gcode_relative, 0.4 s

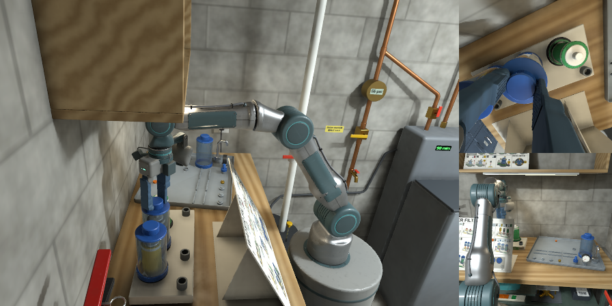R 518 372 193, 1 0 -100, -17 -98 0, 42. Base. Camera 51 1014 720, 34 -84 -42, -91 -40 7

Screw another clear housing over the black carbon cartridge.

G91 G1 X-13.3 Y10.9 Z-0.4 A0.9 B0.2 C-48.2 S31.7
